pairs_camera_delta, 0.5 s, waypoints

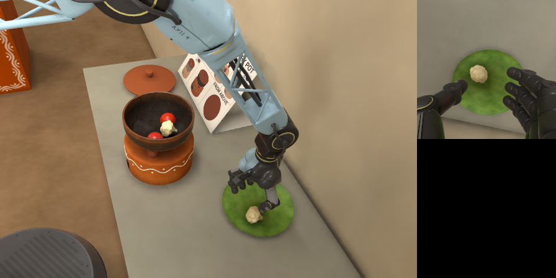R 130 163 974, -10 68 73, -56 -64 52, 67, tips 0 -46 176, 30 44 178, 0 44 178, -30 44 178. Base. Camera 923, 9 -68 -73

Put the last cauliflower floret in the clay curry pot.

position x=+17 y=+27 z=+5 rotation rx=-0.7 ry=+2.1 rz=+1.7 grip=+1 thumb thumb_x=+0 thumb_y=+0 thumb_z=+0 index index_x=+0 index_y=+0 index_z=+0 middle middle_x=+0 middle_y=+0 middle_z=+0 ring ring_x=+0 ring_y=+1 ring_z=+0 | base forward=+0 left=+0 turn_left=+0.0
